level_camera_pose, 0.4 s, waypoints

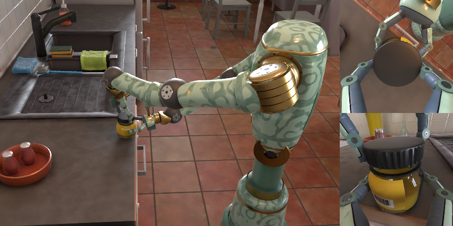R -125 709 1028, -94 11 -32, -32 0 95, 59, tips 0 -35 96, 0 34 97. L -133 672 1025, 16 98 15, 64 1 -77, 49, tips 0 31 96, 0 -29 96. Camera 744, 2 53 84, 100 -3 0
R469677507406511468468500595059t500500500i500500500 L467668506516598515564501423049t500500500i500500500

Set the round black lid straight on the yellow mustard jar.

R469677507406511468468500595044t500544480i500444459 L467668507510599507545502411063t500508500i500492500
